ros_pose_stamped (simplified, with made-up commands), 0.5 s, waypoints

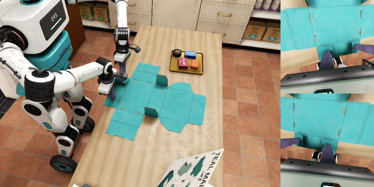R 415 -101 30, 1 20 -98, -8 -98 -20, 0. L 426 45 30, -1 -20 -98, -8 -98 20, 0. Base. Camera 718 -825 889, -15 66 -73, 98 21 -1
right_pose: {position: {x: 0.4151, y: -0.1011, z: 0.0296}, orientation: {x: -0.994, y: 0.038, z: -0.002, w: 0.099}}
right_gripper: {position: 0.0000}
left_pose: {position: {x: 0.4262, y: 0.0451, z: 0.0301}, orientation: {x: 0.994, y: -0.038, z: -0.003, w: 0.099}}
left_gripper: {position: 0.0000}
base: {forward: 0.0000, left: 0.0000, turn_left: 0.000}

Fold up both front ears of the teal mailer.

right_pose: {position: {x: 0.4179, y: -0.0977, z: 0.0481}, orientation: {x: -0.994, y: 0.038, z: -0.003, w: 0.102}}
left_pose: {position: {x: 0.4302, y: 0.0491, z: 0.0573}, orientation: {x: 0.994, y: -0.038, z: -0.003, w: 0.101}}
base: {forward: -0.0003, left: 0.0000, turn_left: 0.000}
